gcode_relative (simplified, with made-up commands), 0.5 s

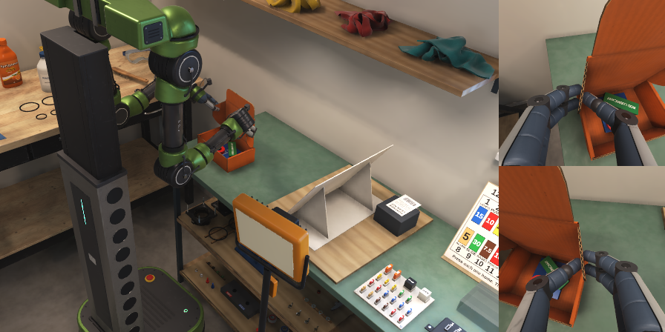R 541 -107 172, 70 12 -70, 17 -98 0, 0, tips 0 -7 144, 12 9 146, -12 9 146. L 572 122 174, 65 -30 -70, -42 -91 0, 0, tips 0 7 144, 12 -8 146, -12 -9 146. Base. Camera -791 -1330 1315, 60 54 -59, 70 -72 5

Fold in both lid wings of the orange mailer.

T1 G91 G1 X-23.2 Y16.9 Z-15.5 A11.4 B-11.3 C-8.7 S0.0
T1 M100 (middle) 0.0 1.1 0.6
T2 G91 G1 X-25.6 Y-10.1 Z-14.8 A-14.1 B-7.9 C8.7 S0.0
T2 M100 (middle) 0.0 -1.3 0.7
